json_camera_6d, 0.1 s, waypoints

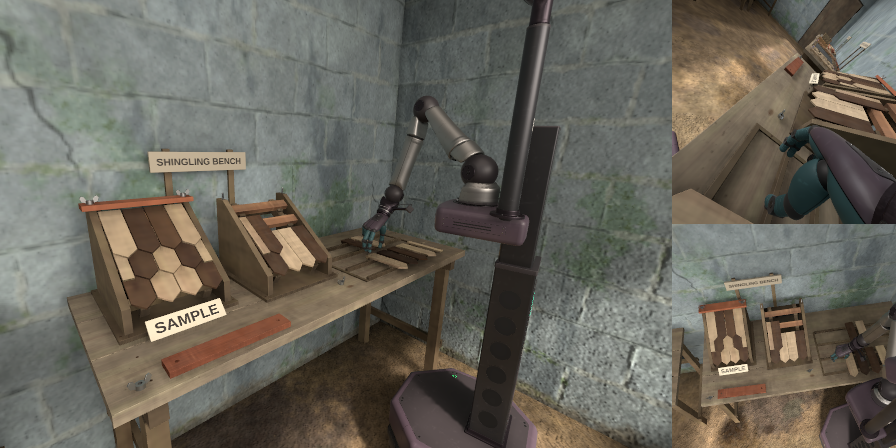R 155 94 1312, -8 96 28, -71 14 -69, 63, tips 15 8 124, 24 86 125, 6 86 125, -10 40 66, -21 39 59. Base. Camera 1264, 4 -97 -25
{"arm": {"position": [0.155, 0.094, 1.312], "rotation": [0.701, 0.256, -0.666, -0.709, 0.141, -0.691], "gripper": 0.063, "thumb": [0.015, 0.008, 0.124], "index": [0.024, 0.086, 0.125], "middle": [0.006, 0.086, 0.125], "ring": [-0.010, 0.040, 0.066], "little": [-0.021, 0.039, 0.059]}, "base": [0.000, 0.000, 0.000]}

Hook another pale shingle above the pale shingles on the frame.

{"arm": {"position": [0.220, 0.123, 1.351], "rotation": [0.701, 0.258, -0.665, -0.708, 0.145, -0.691], "gripper": 0.063, "thumb": [0.015, 0.009, 0.124], "index": [0.024, 0.087, 0.125], "middle": [0.006, 0.087, 0.125], "ring": [-0.010, 0.040, 0.065], "little": [-0.021, 0.039, 0.059]}, "base": [0.000, 0.000, 0.000]}
